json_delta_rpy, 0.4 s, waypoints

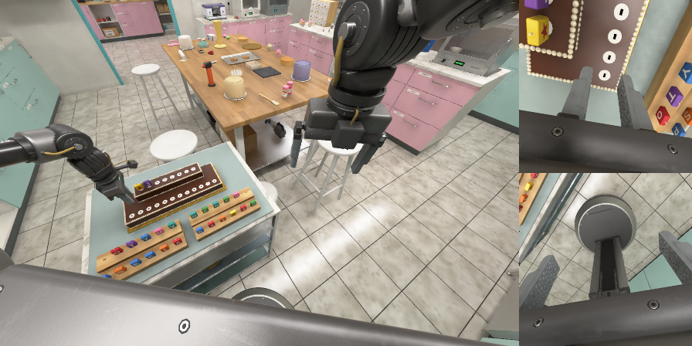R 376 -86 499, 0 0 -100, 0 -100 0, 110. L 419 571 162, 0 0 -100, -78 -62 -1, 29. Camera 126 11 749, 64 9 -77, 13 -99 0

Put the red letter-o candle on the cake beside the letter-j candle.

{"right": {"position": {"x": 0.8, "y": -0.4, "z": -0.1}, "rotation": {"roll": 0.0, "pitch": 0.0, "yaw": -0.1}}, "left": {"position": {"x": -160.6, "y": -8.0, "z": -49.2}, "rotation": {"roll": -0.2, "pitch": 0.2, "yaw": -0.3}}}
